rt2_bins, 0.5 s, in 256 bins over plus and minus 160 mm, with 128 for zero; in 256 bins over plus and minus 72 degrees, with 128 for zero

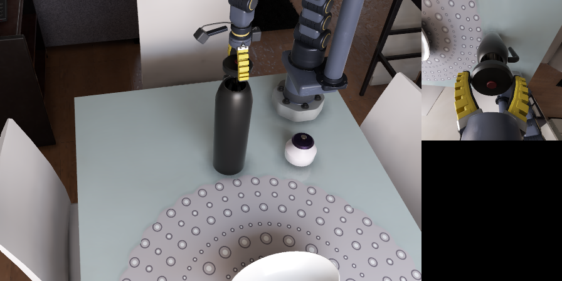R 281 207 363, -1 0 -100, 2 -100 0, 66. Camera 558 1080 1075, -17 -66 -73, -98 21 3

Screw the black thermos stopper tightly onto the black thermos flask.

0 128 127 93 128 128 128 67
